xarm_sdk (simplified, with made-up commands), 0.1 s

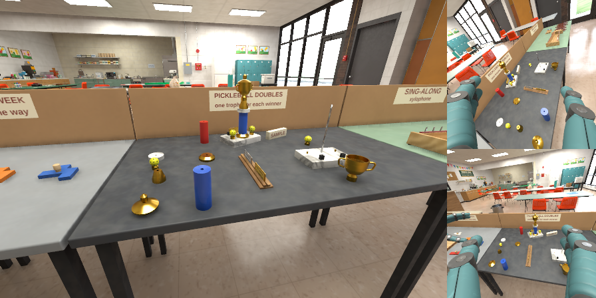R 442 -148 1297, 78 58 -23, 58 -81 -5, 126, tips 0 -75 146, 12 74 147, -12 74 147. L 454 211 1206, 81 -46 -36, -58 -71 -40, 126, tips 0 75 145, 12 -74 147, -12 -74 147. Base. Head 13 22. Camera 198 20 1055, 90 20 -38, 22 -98 0
right.set_servo_cartesian([441.6, -148.5, 1297.3, -167.5, -76.4, 23.6])
right.set_gripper_position(850)
right.move_thumb(0.0, -74.9, 145.6)
right.move_index(11.5, 73.6, 146.7)
right.move_middle(-11.5, 73.6, 146.7)
left.set_servo_cartesian([454.3, 211.0, 1206.2, -131.6, -57.3, -83.0])
left.set_gripper_position(850)
left.move_thumb(0.0, 75.2, 145.4)
left.move_index(11.5, -74.1, 146.5)
left.move_middle(-11.5, -74.1, 146.5)
base.move(0.0, 0.0, 0.0)
head.move(12.6, 22.2)

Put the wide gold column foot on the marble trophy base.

right.set_servo_cartesian([441.4, -148.5, 1298.5, -167.7, -76.5, 23.8])
left.set_servo_cartesian([454.3, 211.1, 1207.4, -131.3, -57.3, -83.1])
base.move(2.2, -2.7, 0.2)
